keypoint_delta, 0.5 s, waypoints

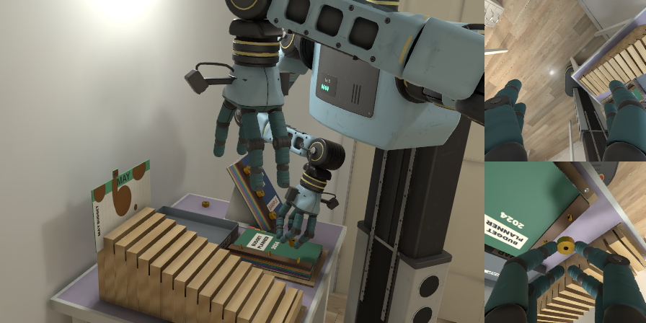R 142 552 1029, -32 94 -12, 36 0 -93, 19, tips 19 -17 131, 19 19 131, -19 11 128, -19 -9 128. L 22 219 619, 0 100 0, -40 0 92, 112, tips 19 66 131, 19 -66 131, -19 -66 131, -19 66 131. Base. Camera 663, 2 33 94, 100 -6 0

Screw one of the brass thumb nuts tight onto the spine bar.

R511514496507500486497500514t500506498i500492497m500500500r500500500 L499499501500500499500500499 B500500500
